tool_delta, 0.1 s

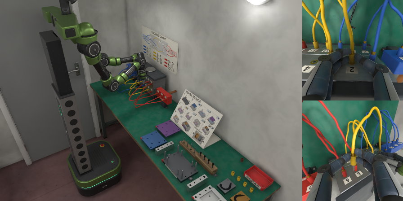R -106 1117 1899, -18 87 45, -47 -48 74, 8, tips 0 -12 145, 12 12 147, -12 14 147. L -131 1157 2098, 2 100 1, -48 0 88, 7, tips 0 11 143, 12 -11 146, -12 -13 147. Base. Camera 2150, 0 57 82, 100 1 0

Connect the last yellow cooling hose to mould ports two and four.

R498499501500500500492t500521489i500483492m500481492 L490500499500498500493t500470481i500526487m500530484 B500500500
